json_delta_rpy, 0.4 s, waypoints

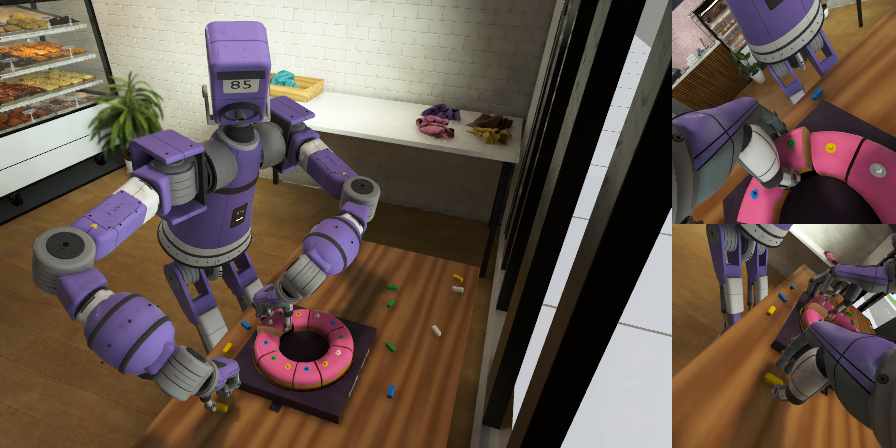R 359 -359 39, 0 -1 -100, -33 94 0, 23, tips 15 28 125, 24 66 125, 6 66 125, -10 40 66. L 309 -136 66, 1 0 -100, 100 3 1, 49, tips 15 -14 124, 24 -78 125, 6 -78 125, -10 -43 55. Base. Camera 924 -733 855, -51 69 -51, 79 61 3

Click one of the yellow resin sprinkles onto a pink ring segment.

{"right": {"position": {"x": -2.5, "y": 2.5, "z": -17.2}, "rotation": {"roll": 0.4, "pitch": 0.0, "yaw": 0.3}, "grip": 0.23, "thumb": {"thumb_x": 0.0, "thumb_y": 1.5, "thumb_z": 0.0}, "index": {"index_x": 0.0, "index_y": -0.4, "index_z": 0.1}, "middle": {"middle_x": 0.0, "middle_y": -0.7, "middle_z": 0.1}, "ring": {"ring_x": 0.0, "ring_y": 0.0, "ring_z": 0.1}}, "left": {"position": {"x": 3.1, "y": 1.1, "z": -9.9}, "rotation": {"roll": -0.2, "pitch": 0.2, "yaw": -0.2}, "grip": 0.36, "thumb": {"thumb_x": 2.7, "thumb_y": -30.0, "thumb_z": -7.0}, "index": {"index_x": -0.9, "index_y": 15.7, "index_z": -2.9}, "middle": {"middle_x": 0.4, "middle_y": 14.8, "middle_z": -4.0}, "ring": {"ring_x": 0.0, "ring_y": 0.0, "ring_z": -0.1}}}
